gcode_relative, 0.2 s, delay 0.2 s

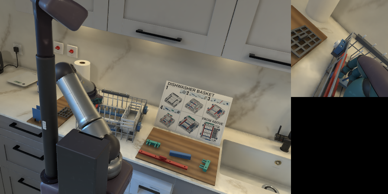R 579 346 61, 4 2 -100, 99 15 5, 29, tips 16 16 125, 15 76 125, 7 44 65, -10 42 57, -22 41 52. Base. Camera -625 -316 900, 85 23 -47, 33 -94 13

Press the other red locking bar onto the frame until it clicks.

G91 G1 X-0.6 Y-0.1 Z12.3 A0.0 B0.0 C0.0 S30.7
M100 (thumb) -1.1 1.0 0.0
M100 (middle) 0.0 0.1 2.7
M100 (ring) 0.1 -2.7 3.7
M100 (little) 0.3 -1.4 3.0
